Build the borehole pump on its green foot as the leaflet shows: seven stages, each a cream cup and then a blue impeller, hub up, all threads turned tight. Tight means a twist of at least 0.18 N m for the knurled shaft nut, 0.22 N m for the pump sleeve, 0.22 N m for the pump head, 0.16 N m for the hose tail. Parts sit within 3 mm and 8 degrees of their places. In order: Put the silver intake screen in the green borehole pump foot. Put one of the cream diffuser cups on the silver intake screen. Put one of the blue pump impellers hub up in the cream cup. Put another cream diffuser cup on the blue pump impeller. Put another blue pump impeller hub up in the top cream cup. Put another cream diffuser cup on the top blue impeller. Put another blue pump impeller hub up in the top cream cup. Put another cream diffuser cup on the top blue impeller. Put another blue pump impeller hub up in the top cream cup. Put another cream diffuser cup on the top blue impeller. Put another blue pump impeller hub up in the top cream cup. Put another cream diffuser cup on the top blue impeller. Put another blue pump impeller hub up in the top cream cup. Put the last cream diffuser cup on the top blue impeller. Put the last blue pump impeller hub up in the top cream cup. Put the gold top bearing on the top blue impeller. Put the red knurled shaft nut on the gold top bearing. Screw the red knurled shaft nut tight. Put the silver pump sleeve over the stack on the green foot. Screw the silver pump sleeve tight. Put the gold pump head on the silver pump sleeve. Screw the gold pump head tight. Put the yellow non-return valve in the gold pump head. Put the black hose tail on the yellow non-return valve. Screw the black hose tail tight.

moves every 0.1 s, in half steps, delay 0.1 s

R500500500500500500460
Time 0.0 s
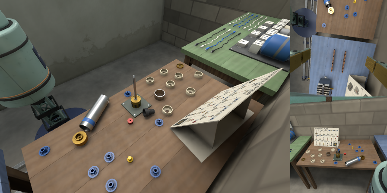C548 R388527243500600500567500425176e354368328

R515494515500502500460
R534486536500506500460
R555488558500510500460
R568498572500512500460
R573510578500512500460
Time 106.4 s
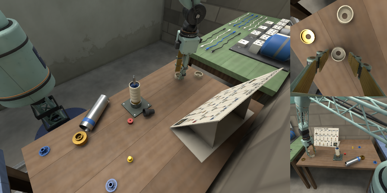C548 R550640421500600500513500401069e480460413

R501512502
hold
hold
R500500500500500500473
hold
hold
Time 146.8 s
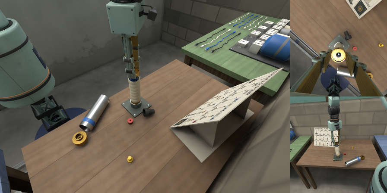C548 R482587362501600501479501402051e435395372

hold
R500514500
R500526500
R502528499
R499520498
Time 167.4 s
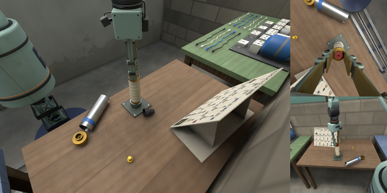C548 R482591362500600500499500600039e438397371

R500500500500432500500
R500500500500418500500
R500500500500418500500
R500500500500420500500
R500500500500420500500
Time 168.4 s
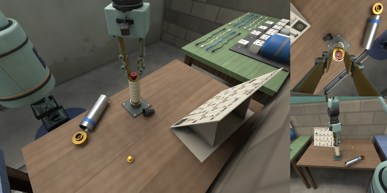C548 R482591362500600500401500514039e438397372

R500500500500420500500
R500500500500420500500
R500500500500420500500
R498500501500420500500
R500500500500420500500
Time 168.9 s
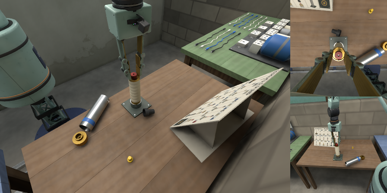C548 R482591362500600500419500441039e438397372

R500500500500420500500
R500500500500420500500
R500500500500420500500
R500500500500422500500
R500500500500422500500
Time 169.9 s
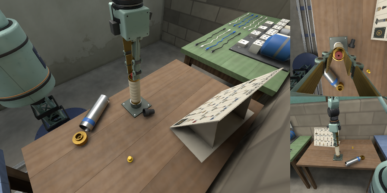C548 R482591362500600500557500418039e438397372

R500500500500422500500
R500500500500420500500
R500500500500420500500
R500500500500420500500
R500500500500420500500
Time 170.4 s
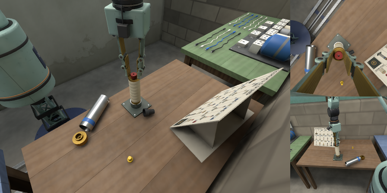C548 R482591362500600500599500489039e438397372

R500500500500420500500
R500500500500420500500
R500500500500422500500
R500500500500422500500
R500500500500420500500
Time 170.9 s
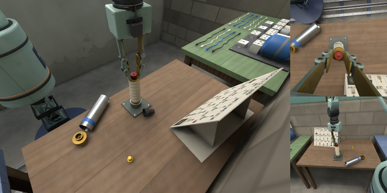C548 R482591363500600500584500555039e438397372

R500500500500420500500
R500500500500430500500
R500500500500462500500
R500500500500490500500
hold
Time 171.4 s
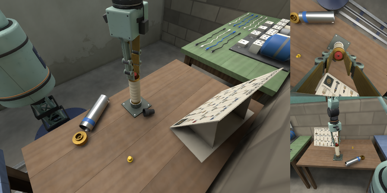C548 R482591363500600500542500591039e438397372

R500500500500500500478
hold
hold
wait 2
R500500500
hold
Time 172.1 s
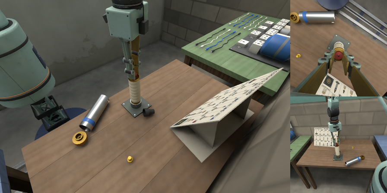C548 R482591362500600500541500591026e438397372

hold
R500500500500534500500
R500500500500570500500
R500500500500580500500
R500500500500580500500
R500500500500580500500
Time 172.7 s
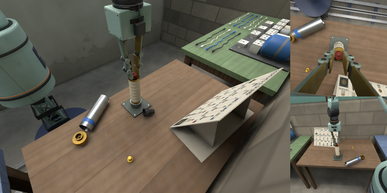C548 R482591362500600500584500554026e438397372

R500500500500580500500
R500500500500580500500
R500500500500580500500
R500500500499580498500
R500500500499580498500
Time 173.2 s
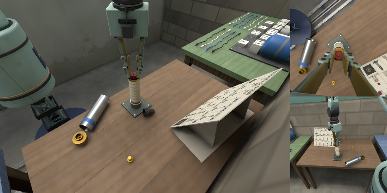C548 R482591363500600500598500480026e438397372

R500500500500578500500
R500500500502580499500
R500500500502580499500
R500500500498580501500
R500500500498580501500
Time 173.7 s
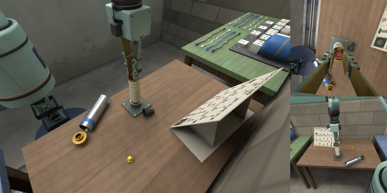C548 R482591362500600500557500418026e438397372

R500500500502580499500
R500500500503580496500
R500500500500582500500
R500500500499580503500
R500500500501580502500
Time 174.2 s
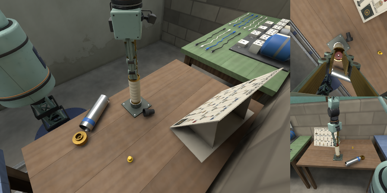C548 R482591362499600500483500401026e438398372

R500500500501582497500
R500500500499580498500
R500500500500580500500
R500500500503580501500
R500500500503580501500
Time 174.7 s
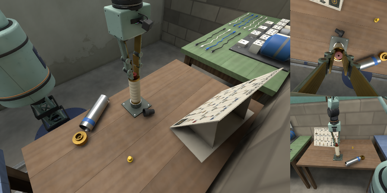C548 R482591362500600500419500441026e438397372

R500500500499580498500
R500500500497580499500
R500500500500580500500
R501500502504580500500
R500500500502580499500
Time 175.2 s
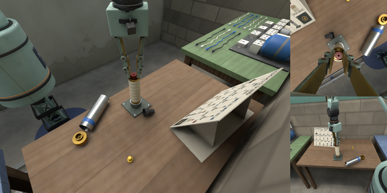C548 R482591362500600501401500514026e438398371

R500500500497580499500
R500500500498580501500
R501500502503580498500
R501500502503582498500
R500500500500580500500
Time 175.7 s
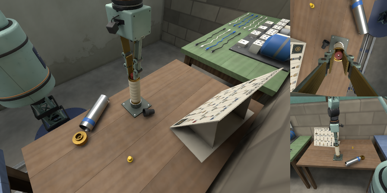C548 R482591362501600501433500574026e438397371

R500500500497578502500
R500500500500580500500
R501500502502570499513
R500500500502538499500
R500500500500510500500
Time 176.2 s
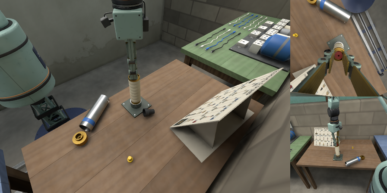C548 R482591363500600500497500600034e438398372

hold
hold
R500500500500500500500
R500500500
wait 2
R500500500500466500500
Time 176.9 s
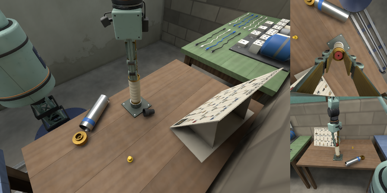C548 R482591362500600500499500600039e438397372

R500500500500430500500
R500500500500420500500
R500500500500420500500
R500500500500420500500
R500500500500420500500
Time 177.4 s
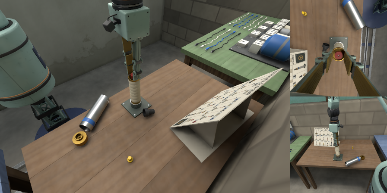C548 R482591362500600500439500579039e438397372

R500500500500418500500
R500500500500420500500
R500500500500420500500
R500500500500420500500
R500500500500420500500
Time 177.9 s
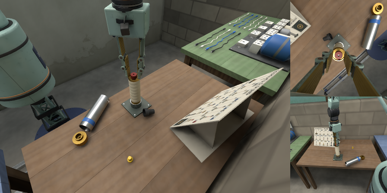C548 R482591362500600500401500513039e438397372

R500500500500420500500
R500500500500420500500
R500500500500420500500
R500500500500420500500
R500500500500420500500
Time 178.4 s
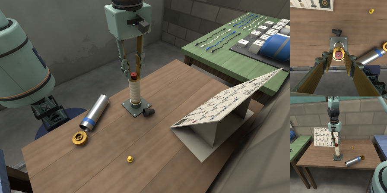C548 R482591363500600500425500434039e438397372

R500500500500420500500
R500500500500420500500
R500500500500420500500
R500500500500420500500
R500500500500420500500
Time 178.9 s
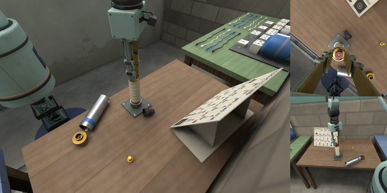C548 R482591363500600500484500401039e438397371

R500500500500420500500
R500500500500420500500
R500500500499420498500
R500500500499420498500
R500500500500420500500
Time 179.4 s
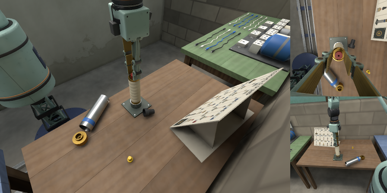C548 R482591363500600500558500418039e438397372

R500500500498420501500
R500500500498420501500
R500500500500422500500
R499502498500422500500
R500500500500420500500
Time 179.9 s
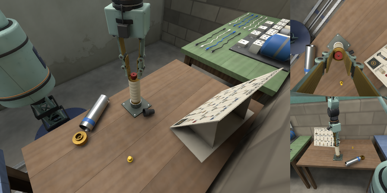C548 R482591362500600500598500482039e438397372

R501500502500420500500
R500500500500420500500
R499500498500420500500
R500500500500420500500
R500500500500420500500
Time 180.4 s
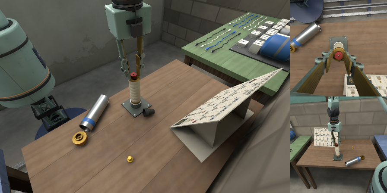C548 R482591362500600500578500562039e438397372

R500500500500420500500
R500500500500430500500
R500500500500462500500
R500500500500490500500
hold
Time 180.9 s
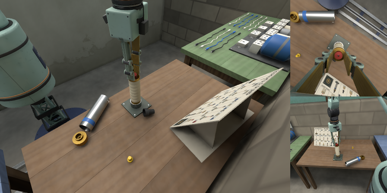C548 R482591363500600500540500592039e438398372

R500500500500502500478
hold
R500500500500500500500
hold
hold
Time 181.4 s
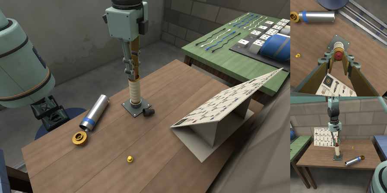C548 R482591362500600500541500591026e438397372

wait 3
R500500500500534500500
R500500500500568500500
R500500500500580500500
R500500500500580500500
R500500500500580500500
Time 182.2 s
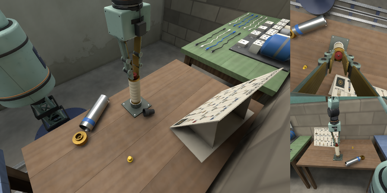C548 R482591363500600500579500561026e438397372

R500500500500580500500
R500500500500580500500
R500500500500580500500
R500500500500580500500
R500500500500580500500
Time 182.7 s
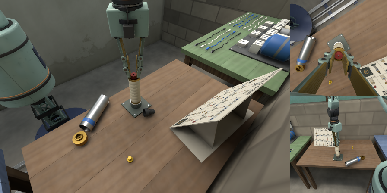C548 R482591363500600500600500497026e438398372

R500500500500580500500
R500500500500582500500
R500500500500580500500
R500500500500580500500
R500500500500580500500
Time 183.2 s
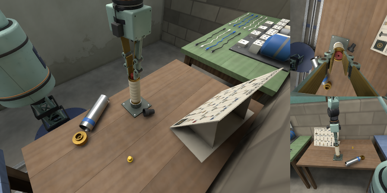C548 R482591362500600500563500422026e439398372

R500500500500580500500
R500500500500580500500
R498500501500580500500
R498500501500580500500
R498500501500580500500
